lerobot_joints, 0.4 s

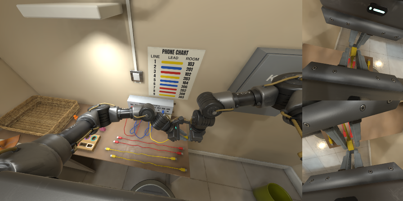R joints 93 26 -116 121 -68 -10 95, 416 -189 986, 0 -1 -100, 100 -5 0, 10. L joints 58 10 -84 96 -41 -14 61, 420 -157 985, -3 -77 -64, -100 4 0, 21. Torso joints 873. Base. Camera 131 10 1571, 69 9 -72, 12 -99 0
{"right_j1.pos": 93.0, "right_j2.pos": 26.2, "right_j3.pos": -115.6, "right_j4.pos": 121.1, "right_j5.pos": -68.0, "right_j6.pos": -10.1, "right_j7.pos": 95.2, "right_grip.pos": 9, "left_j1.pos": 58.3, "left_j2.pos": 9.9, "left_j3.pos": -84.0, "left_j4.pos": 96.0, "left_j5.pos": -41.5, "left_j6.pos": -14.5, "left_j7.pos": 61.5, "left_grip.pos": 19, "t1.pos": 873.5, "forward.pos": 0.0, "left.pos": 0.0, "turn_left.pos": 0.0}

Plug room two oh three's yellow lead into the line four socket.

{"right_j1.pos": 92.9, "right_j2.pos": 26.4, "right_j3.pos": -115.5, "right_j4.pos": 121.2, "right_j5.pos": -67.8, "right_j6.pos": -10.2, "right_j7.pos": 95.1, "right_grip.pos": 0, "left_j1.pos": 58.3, "left_j2.pos": 9.8, "left_j3.pos": -84.0, "left_j4.pos": 95.9, "left_j5.pos": -41.5, "left_j6.pos": -14.5, "left_j7.pos": 61.4, "left_grip.pos": 0, "t1.pos": 873.5, "forward.pos": 0.0, "left.pos": 0.0, "turn_left.pos": 0.0}
